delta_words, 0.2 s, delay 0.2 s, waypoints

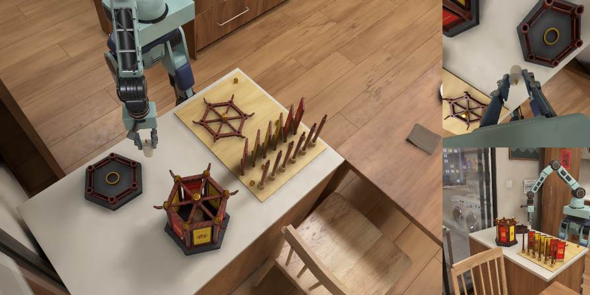R -203 1059 661, 0 100 0, -99 0 -13, 34. Base. Camera 1190, 4 85 52, 100 -4 0

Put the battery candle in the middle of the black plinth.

R left 80 near 60 cw 7 close 10 B500500500
